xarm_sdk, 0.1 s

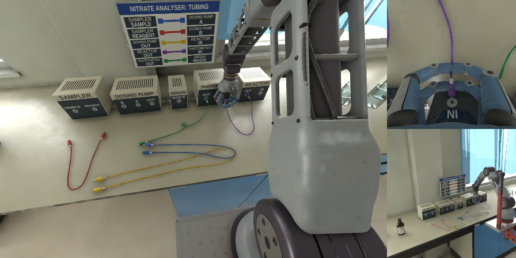R 871 -76 43, -8 0 -100, 0 100 0, 0, tips 19 -6 130, 18 6 131, -18 11 128, -18 -12 127. Base. Head -9 49. Camera 304 178 538, 65 -10 -75, -15 -99 0
arm.set_servo_cartesian([870.6, -75.5, 42.8, 180.0, -4.7, -179.8])
arm.set_gripper_position(0)
arm.move_thumb(19.1, -6.0, 130.2)
arm.move_index(18.4, 6.1, 130.7)
arm.move_middle(-18.4, 10.6, 128.1)
arm.move_ring(-18.4, -11.8, 127.2)
base.move(0.0, 0.0, 0.0)
head.move(-8.7, 48.7)

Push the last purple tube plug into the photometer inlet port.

arm.set_servo_cartesian([878.1, -75.8, 43.1, 180.0, -4.7, -179.8])
arm.move_thumb(18.6, 17.9, 107.9)
arm.move_index(18.4, -28.4, 94.4)
arm.move_middle(-18.4, -21.2, 100.2)
arm.move_ring(-18.4, 20.5, 100.9)
